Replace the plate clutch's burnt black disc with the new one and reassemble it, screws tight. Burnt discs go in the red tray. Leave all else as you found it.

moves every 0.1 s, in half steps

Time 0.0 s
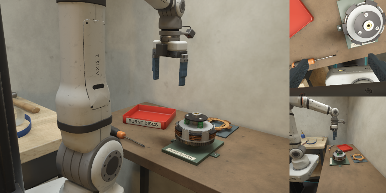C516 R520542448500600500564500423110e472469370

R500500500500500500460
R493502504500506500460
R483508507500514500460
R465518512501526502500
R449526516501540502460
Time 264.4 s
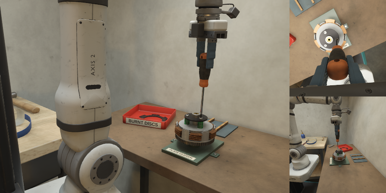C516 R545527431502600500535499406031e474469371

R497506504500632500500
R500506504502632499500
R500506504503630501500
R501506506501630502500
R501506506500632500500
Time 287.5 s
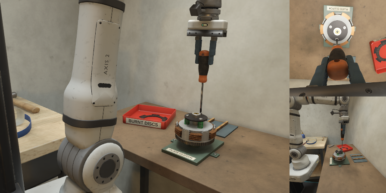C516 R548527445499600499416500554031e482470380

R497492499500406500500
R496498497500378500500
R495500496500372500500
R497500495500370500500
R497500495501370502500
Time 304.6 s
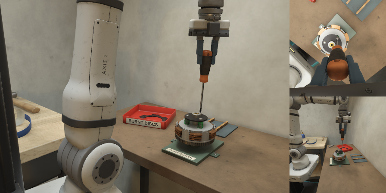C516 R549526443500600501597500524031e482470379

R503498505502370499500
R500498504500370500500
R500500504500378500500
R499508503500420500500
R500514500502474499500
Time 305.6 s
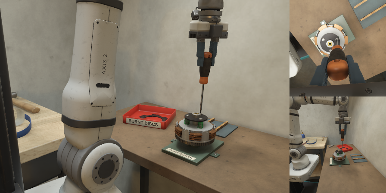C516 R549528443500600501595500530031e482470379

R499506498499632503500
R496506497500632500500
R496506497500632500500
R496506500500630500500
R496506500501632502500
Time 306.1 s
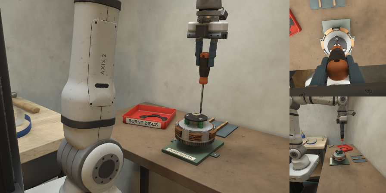C516 R548528443501600501569500428031e481470378

R496506502501632502500
R496504502500632500500
R496504505500630500500
R498506505500632500500
R498506505500632500500
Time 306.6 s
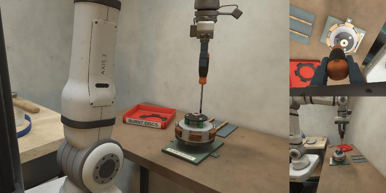C516 R547528443502600499477500403031e480470378

R500504504501632502500
R500506504500630500500
R500506504500630500500
R501506506500632500500
R503506505500632500500
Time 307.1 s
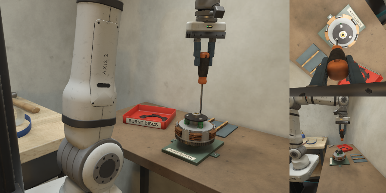C516 R547528444500600498403500478031e482470379

R505506504500632500500
R504506503500624500500
R504504503500582500500
R501504502500536500500
hold
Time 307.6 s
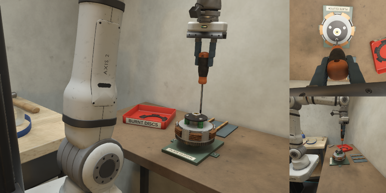C516 R548528445499600499416500555031e483470380

hold
R500496500
R500490500500494500500
R497488499502456499500
R497492499502412499500
R496498497500384500500
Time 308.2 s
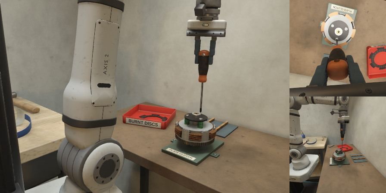C516 R547526445500600499404500529031e482470380

R498500496500380500500
R498500496500380500500
R497498495500380500500
R498498496500380500500
R500500496500380500500
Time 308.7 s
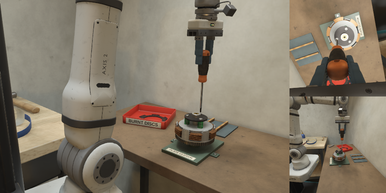C516 R547526444501600499426500433031e481470379

R502500495500380500500
R503500496500378500500
R503500496500378500500
R504500498500380500500
R504498498500380500500
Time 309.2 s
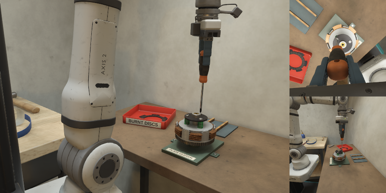C516 R547527443501600500520500402031e480470378

R504498498500380500500
R504500500500378500500
R504502500500386500500
R503508501500426500500
R500514500500476500500
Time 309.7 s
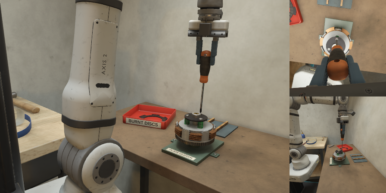C516 R548527443500600501591500458031e481470378

R497512499500540500500
R497506499500590500500
R496506500500618500500
R496504500500622500500
R496504502500624500500
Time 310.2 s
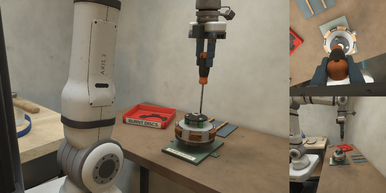C516 R547528443501600501553500415031e480470378

R497504504500624500500
R497504504500624500500
R497504504500616500500
R499504503500578500500
hold
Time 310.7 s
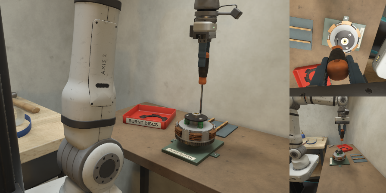C516 R547528443502600499457500410031e481470378

hold
hold
R501504502500536500500
R500504504500572500500
R500504504500594500500
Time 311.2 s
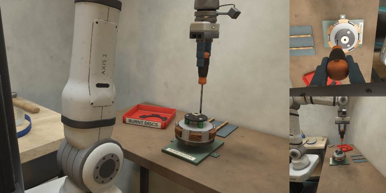C516 R547528444501600499433500425031e481470379

R502504504500596500500
R502504504501596502500
R502504504501590502500
R501504502500562500500
hold
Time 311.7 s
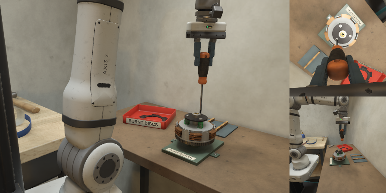C516 R547528445500600498401500486031e482470380

hold
hold
R500488500500506500505
R498470501500502500500
R488448502503482501500
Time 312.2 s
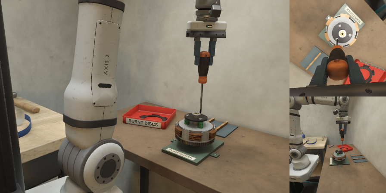C516 R547527445500600498401500489031e482470380

R473436501507456501505
R462466505508430502500
R454494507507412505500
R446512506507404505500
R446518504508404507500
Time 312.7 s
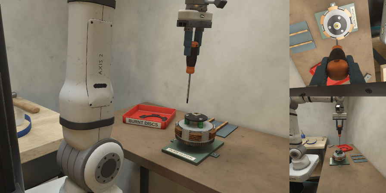C516 R536521446496600504430500429031e477469375

R447522503506404508500
R447524503506404511500
R446528501503404510500
R446528501501404511500
R448528501498404510500
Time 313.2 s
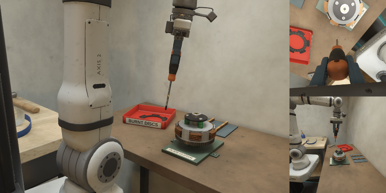C516 R523527447486599499505500400031e475469373

R450528500498406510500
R449530498497406511500
R449528498496406509500
R452528499493404508500
R453528498492404506500
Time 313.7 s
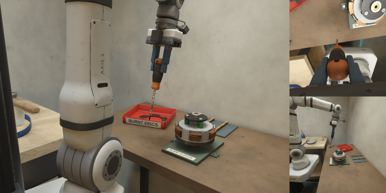C516 R512534447485598484571499429031e475469375

R453530498492406506500
R454528499491406505500
R457528500490406503500
R457528500490404503500
R458528502491406500500
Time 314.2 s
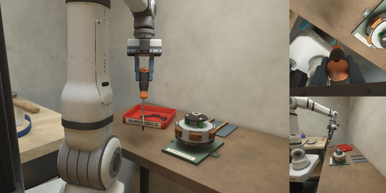C516 R501541447502595469600499504031e475469377

R458528502493406499500
R459536504492410498500
R463546504492416498500
R473556505494438497500
R482560505497460499500
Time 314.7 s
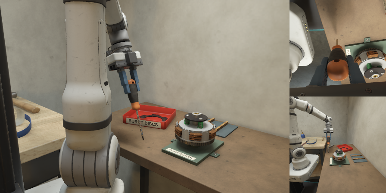C516 R491553448527592473570500572031e473469376

R486554508501482502500
R482542514504494503500
R478528518505500504500
R475522520506502506500
R469530528509502509500
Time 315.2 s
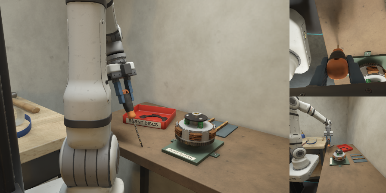C516 R486562452525594477566500575032e473469380

R463536533511500512500
R455546538513500516500
R455556540513500516500
R458562536515502515500
R462568534516502517500
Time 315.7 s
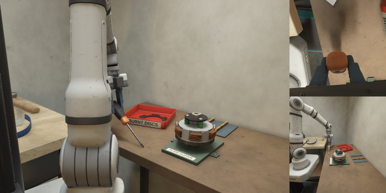C516 R476575461515598487566500575032e472471388

R467572527516500517500
R472574524513500516500
R478572518513500516500
R485566515512500514500
R492552506510500510500
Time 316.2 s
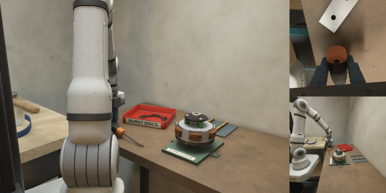C516 R470591466503600497566500575032e471473397

R495536503508500507500
R496518502
R500506500501500502516
hold
R500500500501500502500
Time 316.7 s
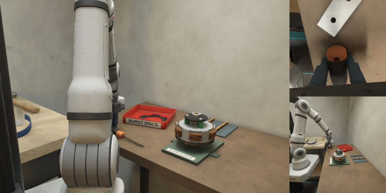C516 R469596467501600499566500575032e472473400

R500500500
hold
hold
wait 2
R500484500
R500466500500500500532
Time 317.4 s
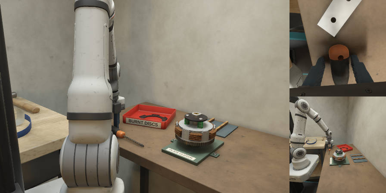C516 R469595467500600500566500575048e472473399

R500444500
R498428501
R499410503
R500400500
R500400500
